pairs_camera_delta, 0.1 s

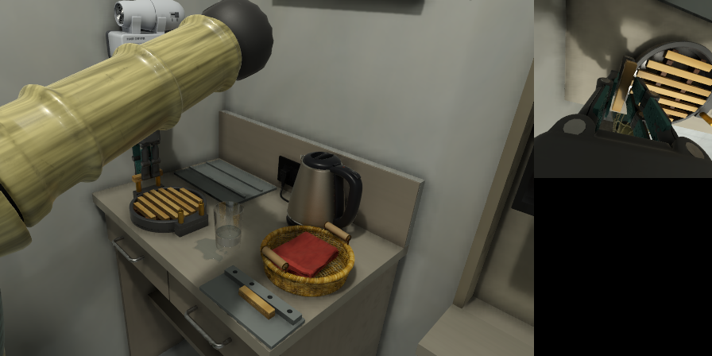R -332 -22 1060, -5 91 41, 69 33 -64, 24. Base. Camera 528, 5 -91 -42

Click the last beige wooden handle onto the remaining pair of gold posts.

position x=+0 y=+0 z=+0 rotation rx=+0.0 ry=+0.0 rz=+0.0 grip=+6 | base forward=+0 left=+0 turn_left=+0.0
